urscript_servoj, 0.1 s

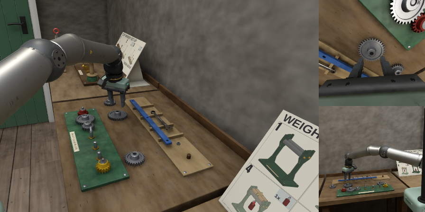R joints -56 70 -15 36 14 65 1, 516 599 70, 12 12 -99, -72 69 0, 44. Torso joints 505. Base. Camera 267 -260 496, 43 79 -44, 89 -44 7
servoj([-0.9808, 1.2251, -0.2572, 0.6298, 0.2490, 1.1332, 0.0208])
rq_move(153)
set_torso([0.505])
set_base([0.000, 0.000, 0.0000])

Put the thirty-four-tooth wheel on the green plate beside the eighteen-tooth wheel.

servoj([-0.9829, 1.2278, -0.2575, 0.6431, 0.2480, 1.1076, 0.0201])
set_base([0.000, 0.000, 0.0002])
